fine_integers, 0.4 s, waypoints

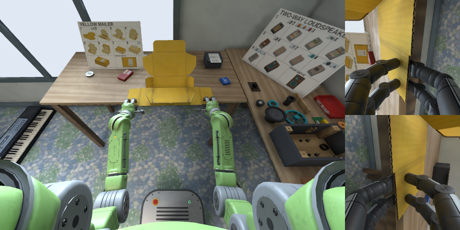R 648 -215 3, 88 3 -47, 47 2 88, 5, tips 18 -10 147, 18 11 147, -18 11 147, -18 -14 147. L 633 245 3, 88 3 -47, -47 -1 -88, 4, tips 18 8 147, 18 -11 147, -18 -10 148, -18 9 147. Base. Head 0 55. Camera 102 0 643, 57 0 -82, 0 -100 0
64820,-21514,325,15314,15932,9549,489,1799,-1018,14664,1842,1071,14728,-1842,1065,14749,-1842,-1384,14743,63318,24531,316,-15765,15285,-9147,356,1809,815,14710,1842,-1141,14714,-1842,-1032,14759,-1842,899,14676,0,0,0,17,9613

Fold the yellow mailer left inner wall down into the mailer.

65058,-21157,2724,10840,18085,7116,176,1797,-765,14706,1842,1054,14685,-1842,1066,14670,-1842,-527,14671,63447,24232,2647,-11475,17634,-6678,0,1809,-1771,13134,1842,2503,12318,-1842,2684,12262,-1842,-2609,12243,0,0,2,17,9611
